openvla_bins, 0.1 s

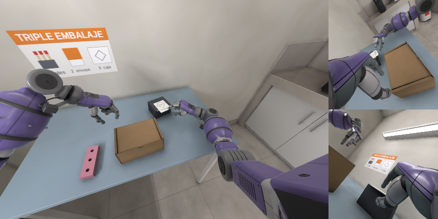R 44 6 664, -79 20 57, -50 -75 -43, 15, tips 15 25 124, 16 68 125, 6 43 74, -10 41 66. L -237 42 467, 0 74 67, -86 34 -37, 23, tips 15 -23 125, 15 -79 125, 6 -44 74, -10 -40 67. Base. Camera 529, 0 -74 -67

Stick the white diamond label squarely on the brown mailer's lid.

128 128 128 128 128 128 44 128 128 128 128 128 128 128 128 128 128 128 128 128 128 128 128 128 128 44 128 125 127 128 129 128 128 128 128 128 128 128 128 128 128
